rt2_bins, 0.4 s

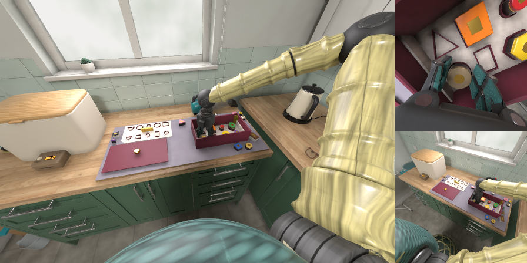R 631 -260 51, 0 0 -100, -80 -60 0, 51. Base. Head -20 42. Camera 128 -29 582, 70 -26 -67, -35 -94 0

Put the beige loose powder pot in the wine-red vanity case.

0 128 129 128 128 128 128 106 128 128 128 128 128
